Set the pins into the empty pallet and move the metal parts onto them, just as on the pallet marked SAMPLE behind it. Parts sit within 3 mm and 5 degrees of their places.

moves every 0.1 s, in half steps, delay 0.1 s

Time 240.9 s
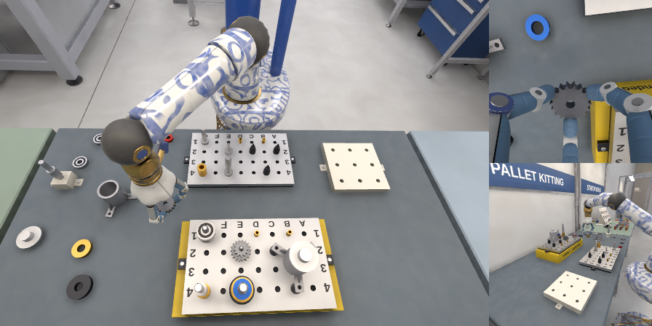C558 R457639313500600499582500443040t500472646i524514646m476514646e503574378

R561480587502510500500
R561492589502512500500e559442577
R561498591502514500500e553448581
R563498590504514500500
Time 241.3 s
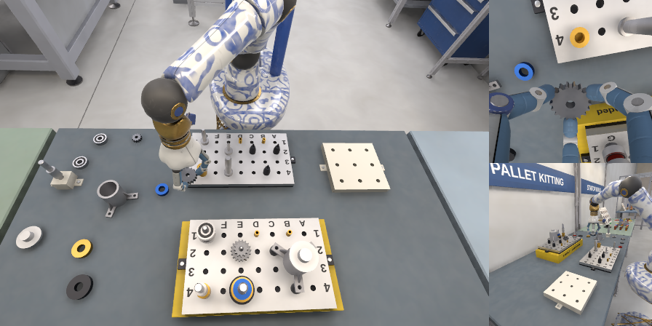C558 R470635332500600498577499436040t500472646i524514646m476514646e517559394

R563498588504512500500
R561502589502512502500
R561506589502510502500e500458602
R557514583502510500500e485466593
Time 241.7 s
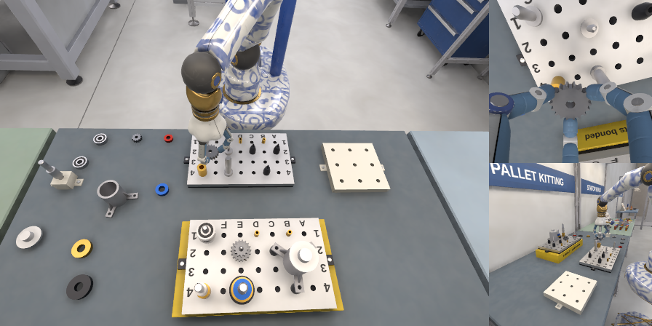C558 R483636351499600498570500429040t500472646i524514646m476514646e522547415

R550526573502508500500e471474580
R537532556504506500500
R522532531i481488491m519487490
R509522512
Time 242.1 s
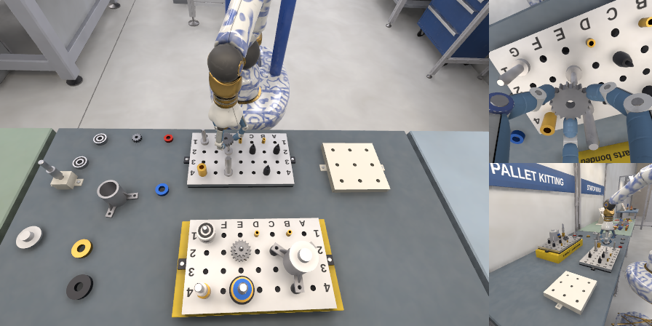C558 R492642365499600499566500425040t500472646i524514646m476514646e518541432

R502510504
R500500502
hold
hold
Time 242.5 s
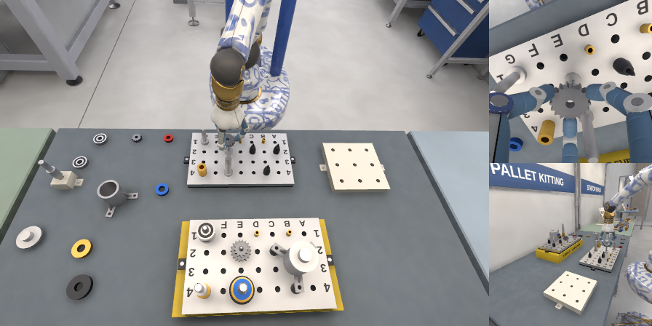C558 R493644365499600500566501425040t500471646i524514646m476513646e518542432

R502504500500500498500
R504510500
R502510500500500498500
R502508500
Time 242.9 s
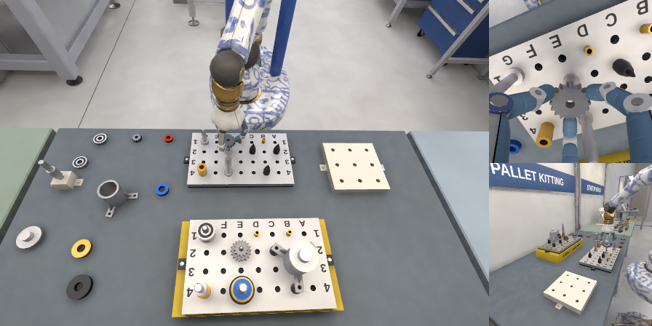C558 R493645365500600500566500425040t500471646i524514646m476513646e518542431

R500508500
R500512500
R500522500
R500530500
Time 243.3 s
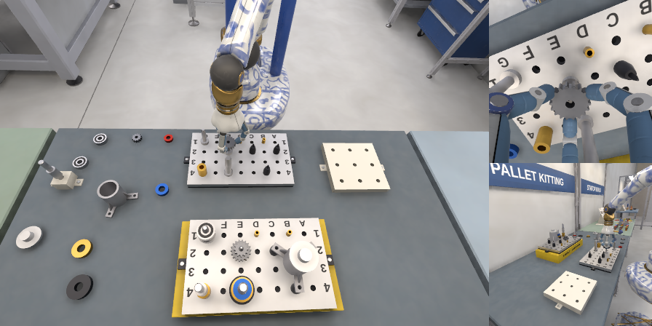C558 R493648365501600500566500425040t500471646i524514646m476513646e519542429

R500530500
R498526500
R498518500
R500510500
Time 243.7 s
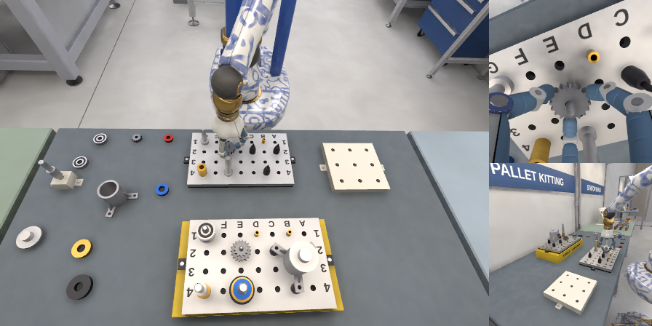C558 R493654365501600500566500425040t500471646i524514646m476513646e522544424

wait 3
R500500500t500508497i490494496m510493496
Rt500499500i499500500m501500500
Ri501500500m499500500
Rt500499500i501501500m499501500
Rt500499500i501501500m499501500
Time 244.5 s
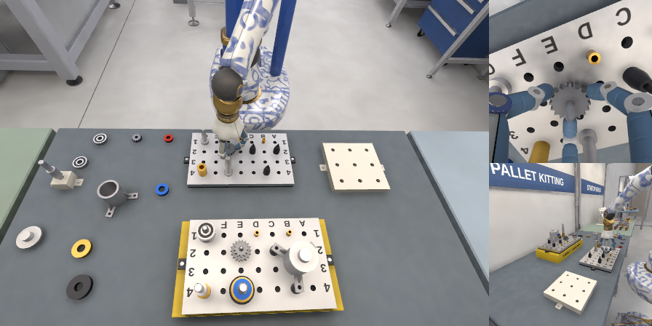C558 R493655365501600500566499425044t500469646i526515646m474514646e523544423

Rt500498500i502501500m498501500
Rt500493500i507504500m494504500
Ri506504500
hold
hold
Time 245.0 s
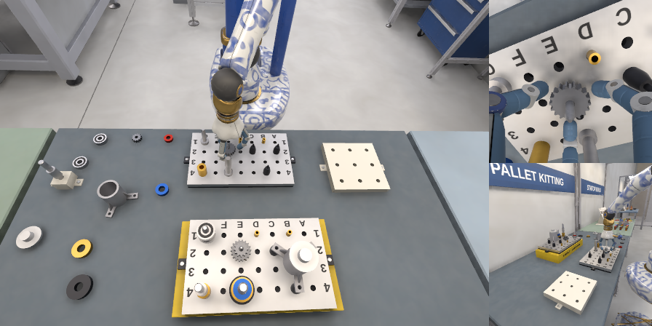C558 R493655365501600500566499425057t500463646i532518646m469518646e523544423

hold
hold
R500484500t500504500i496498500m504498500
R496466500
R488444503i496498500e470486542
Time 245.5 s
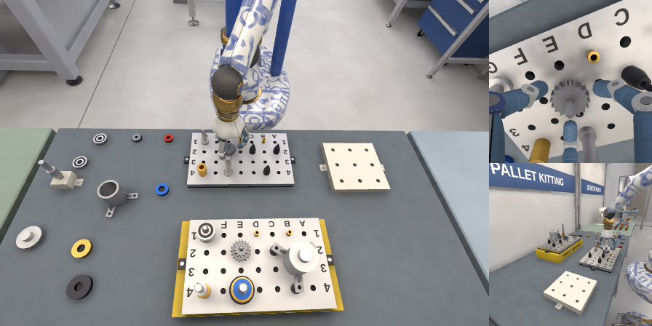C558 R493653365501600500566499425056t500464646i531518646m469518646e522544424

R474430504t500504500i496498500m504498500e455484551
R450432509500498500500i497498500e445484545
R427442514t500501500e456490529
R411460519502498500500t500507498i490494497m510494497e455494517
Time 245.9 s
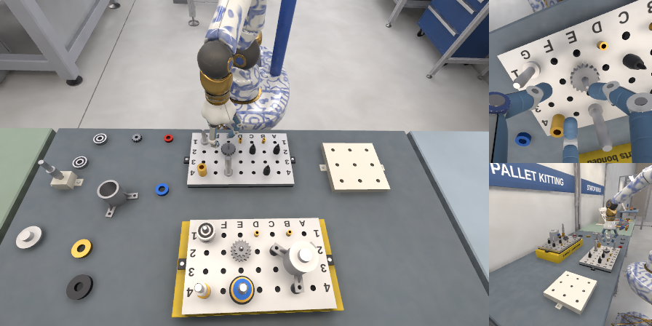C558 R485639367501600499567499426047t500468646i527516646m473516646e513541434

R403474522502498502500t500501500i498499500m501499500e431498518
R397486522500498502500t500506499i492495498m507496498e399502528
R397496520500496502500t500498502i505503502m495503502e392508530
R395498520t500498501e403514524
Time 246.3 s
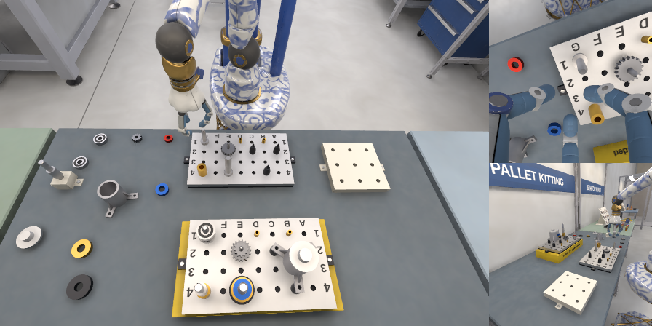C558 R464634371501600499568499427035t500473645i521512645m479512645e497540439

R397500520502498502500e419518517
R397500520500498502500i502501500e429520514
R397502520500496502500e433524514
R397508520e430528510
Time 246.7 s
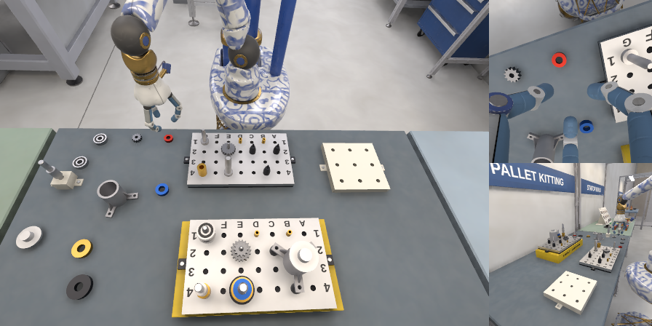C558 R441635376501600500569499428045t500470646i526515647m474515647e477544444

R399520518500498502500e432532508
R409538517500498502500
R423556515500498504500
R443570511500498504500
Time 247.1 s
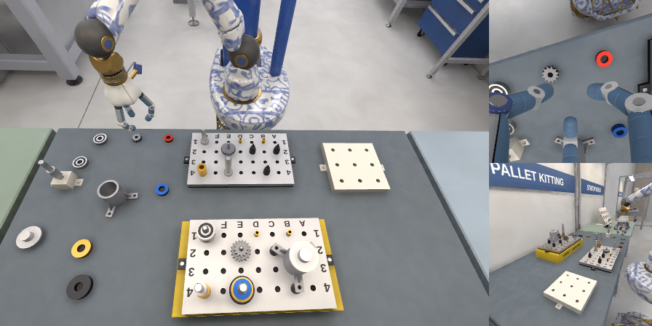C558 R420641380501600500571499429045t500470646i526515646m474515647e462551446

R464576506
R482562503
R494542500498500502500
R500520500
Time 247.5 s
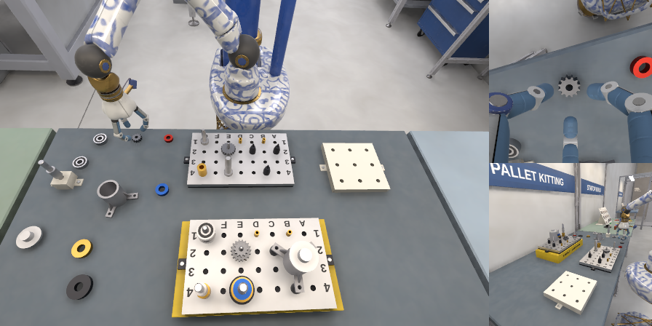C558 R413655381500600501571500430045t500470646i526515646m473515647e451559445

hold
hold
hold
R498516502e498502494
R498532504e490508493
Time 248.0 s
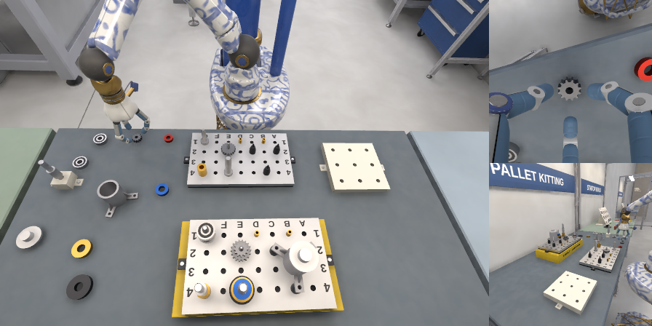C558 R413657381500600500571500430045t500470646i526515646m473515647e450559445

R498532502e488510495
R500524500
R500514500
R500504500
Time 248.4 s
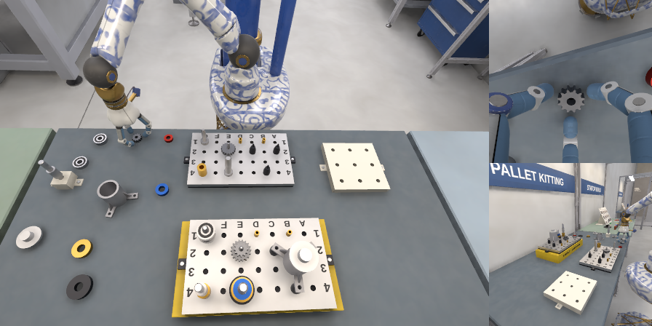C558 R413663381500600500571500430045t500470646i526515646m473515647e448561444

hold
hold
Rt500504500i496498500m505497500
hold
Rt500504500i496498500
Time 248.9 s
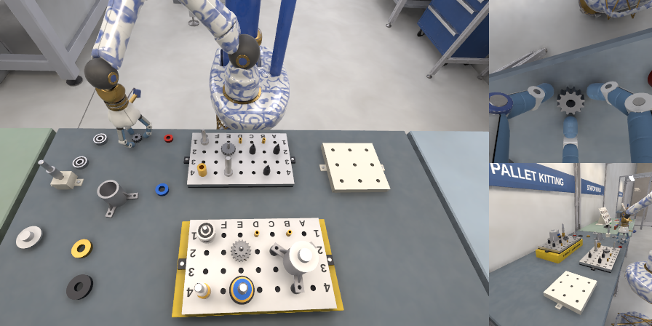C558 R413664381500600500571500430043t500470646i525515646m474515647e448561444

Rt500504500i496498500m505497500
Rt500504500i496498500m505497500
Rt500504500i496498500m505497500
Rt500504500i496497500m505497500
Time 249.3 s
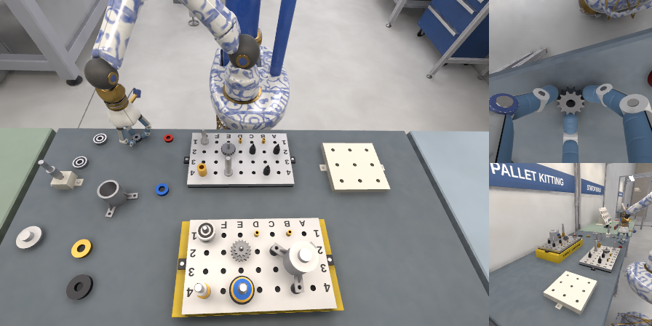C558 R413664381500600500571500430031t500476646i520512646m480511647e448561444

Rt500501500i499499500m502499499
Rt500506497i491495496m510494495
Rt500513494i483491491m518490490
Rt500517492i478488487m522487486
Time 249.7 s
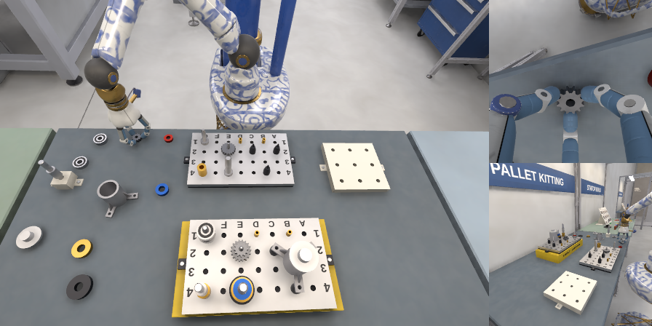C558 R413664381500600500571500430027t500478646i519511647m482510647e448561444

hold
R500490500i480489489
R500470500i480490489m521488488
R506446500
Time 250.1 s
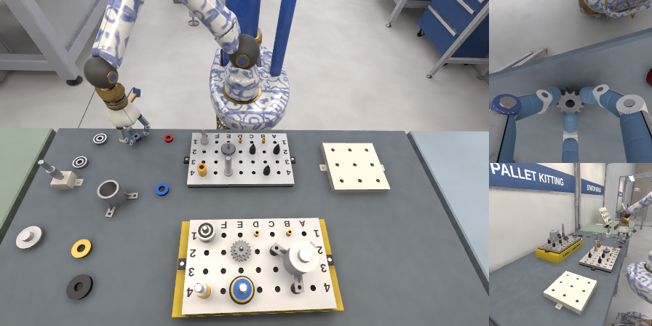C558 R413662382500600500571500430025t500479646i518510646m483510646e448561444

R516422497
R536414492e550462505
R557420487e560458498
R577438483e566460496
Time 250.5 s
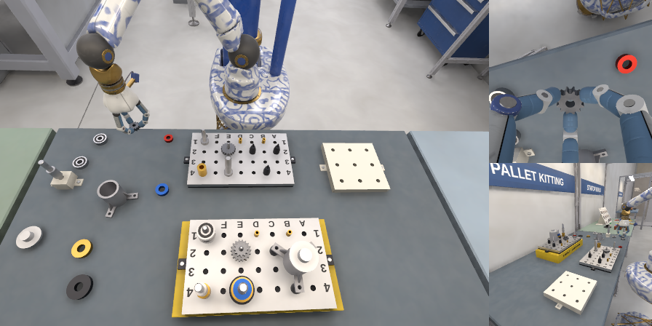C558 R418646380499600500571500430025t500479646i518510646m483510646e456555446

R591458483e568462494
R601476480e568466490
R607488478502498498500e567472488
R609496480e567476486
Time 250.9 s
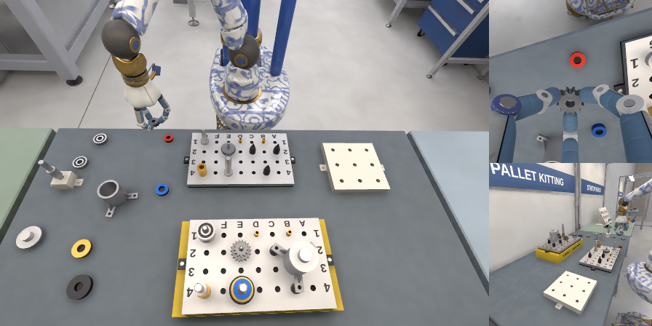C558 R439638376499600500571501430025t500479646i518510646m483510646e471546445

R609500480e569480486
R609500480
R609500478
R607502480
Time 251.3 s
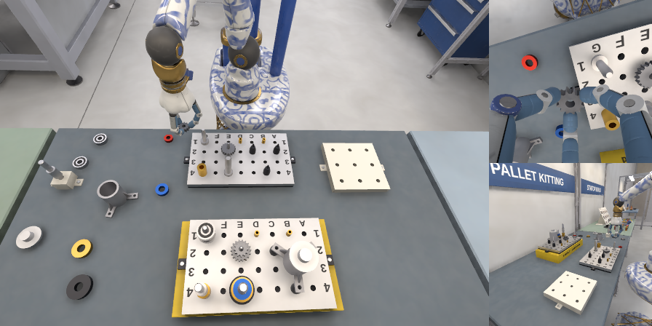C558 R462637372499600501572501430025t500479646i518510646m483510646e487541441

R607504480e613492471
R603510480e611498471
R597518480i479491489e577504481
R573524486500498498500e545506487
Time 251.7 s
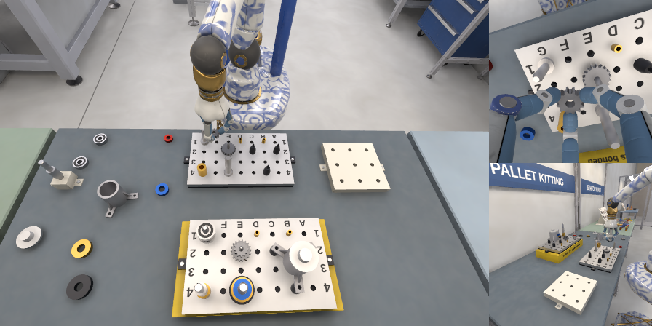C558 R485639367499600501572501431025t500479646i518510646m483510646e509540436

R542526492
R518522497
hold
hold
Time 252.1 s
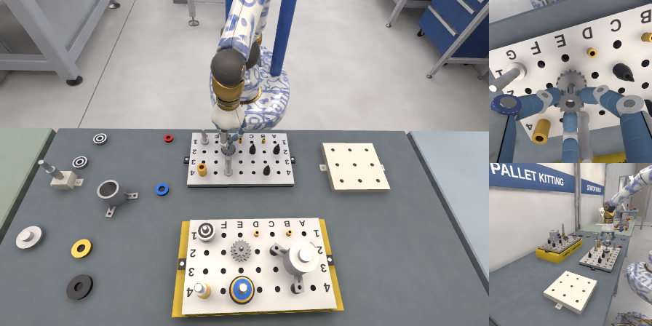C558 R493644366499600501573501431025t500479646i518510646m483510646e517541432

hold
R500504498498500500500
R502508496496500500500
R502508498
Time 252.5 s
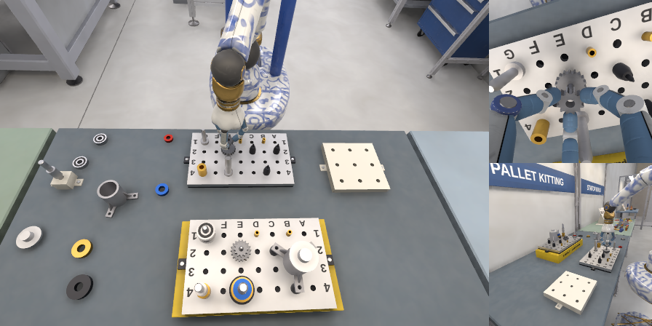C558 R493645365500600500573500431025t500479646i518510646m483510646e516541432

R500508500
R500510500
R500514500
R498522500
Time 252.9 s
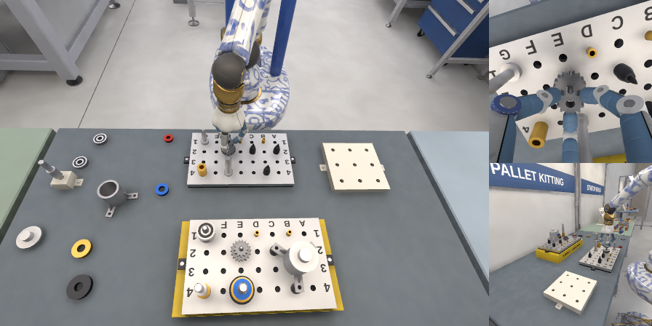C558 R494647365500600499573500431025t500479646i518510646m483510646e517542431

R500528500
R500522500
R500512500
hold
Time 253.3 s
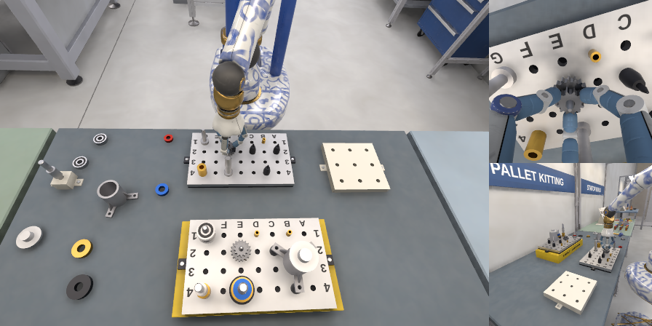C558 R493652365499600499573500431025t500479646i518510646m482510646e520543427

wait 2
Rt500512495i485493493m516491492
Rt500504499i495498498m506497498
Rt500499500i501500500m499500500
Rt500499500i501501500m499500500
Rt500498500i501501500m499501500
Rt500498500i501501500m499501500
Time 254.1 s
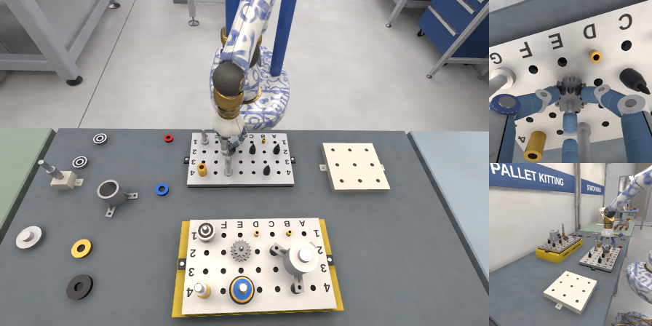C558 R494652365500600499573499431030t500477646i520512646m480511647e520543427

Rt500494500i505503500m494504500
Rt500493500i506503500m493505499
Rt500495500m494504499
Rm497502500
hold
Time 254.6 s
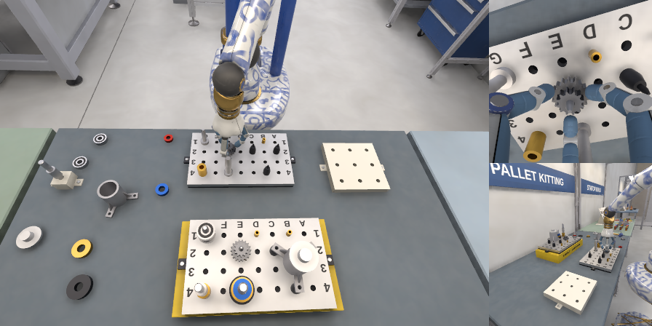C558 R494652365500600499573499431043t500470646i525514646m474515646e520543427

hold
R498484500t500495500i505503500m496502500
R496466500
R480448501e468488532
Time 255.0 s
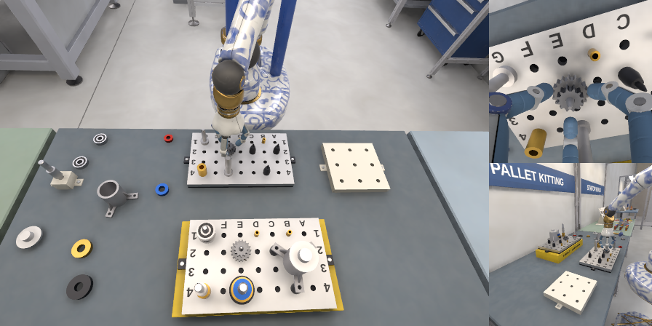C558 R493650365500600499573499431049t500467646i528516646m472516647e520543428

R460440504e458488535
R432448508502498500500e469494520
R411462513e472498504
R399476514e483500485
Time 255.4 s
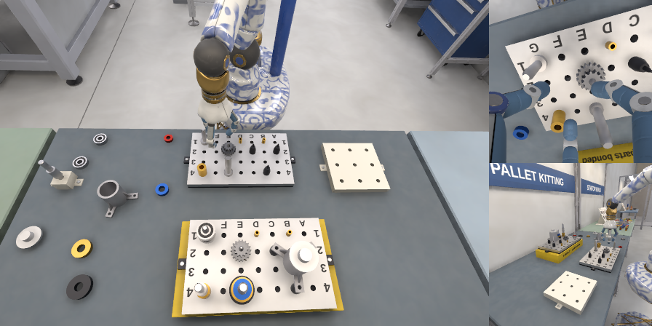C558 R482639366500600499573499432054t500465646i530518646m469517647e512540434

R395486514e504506460
R395496512e514514439
R394500510500498502500e506518428
R393500512
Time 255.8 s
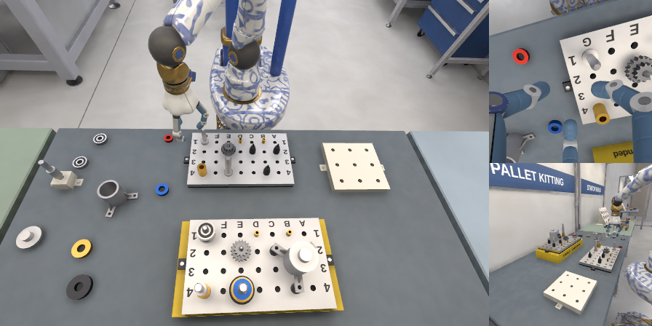C558 R460636369500600499573499432054t500465646i531518646m469517647e511542427

R393500512
R395500512500500500500
R395500514e454530435
R393500514500498502500
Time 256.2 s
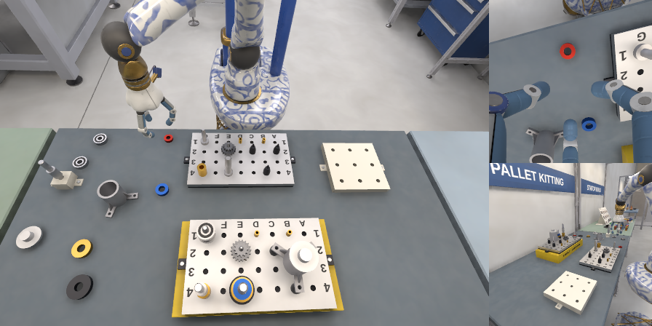C558 R437636372501600500574499433054t500465646i531518646m469518647e505547411

R395500512
R395500512
R395502512e424542462
R393508514e420548467
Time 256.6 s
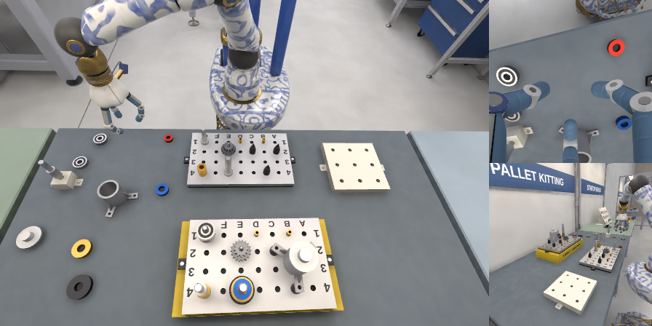C558 R413636375500600500575500434054t500465646i531518646m469518647e491554400

R395516514500498502500
R405532512
R416548509
R438564506
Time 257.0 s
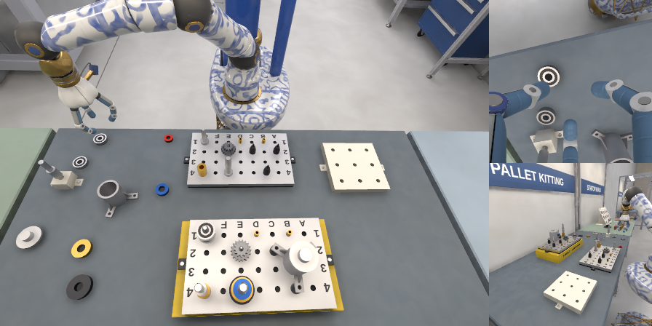C558 R392641378501600501576500435054t500465646i531518646m469518647e472566394

R460574504498500502500
R480562501e481530485
R492542500
R500520498
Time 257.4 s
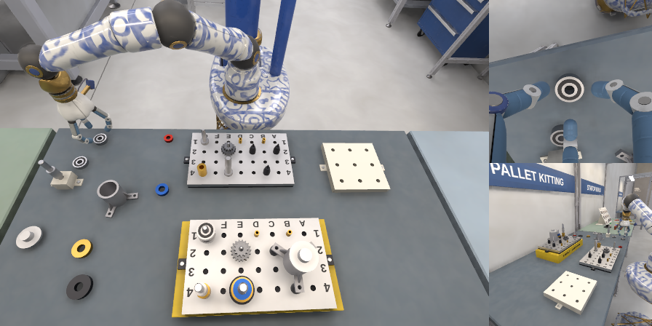C558 R384655379501600500576500435054t500465646i531518646m469518647e462575392

hold
hold
hold
R498514500
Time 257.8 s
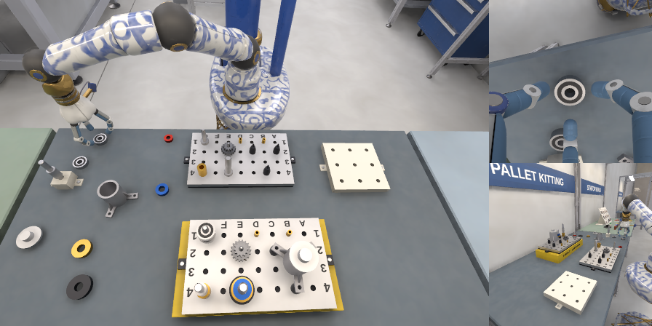C558 R384657378500600500576500435054t500465646i531518646m469518647e462576392

R498530500
R498532500
R500522500
R500512500
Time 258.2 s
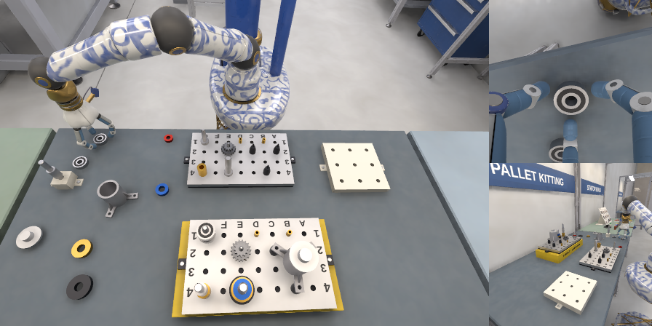C558 R383662378500600500576500435054t500465646i531518646m469518647e461578391

hold
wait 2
Rt500504500i496498500m504498500
hold
Rt500504500m504498500
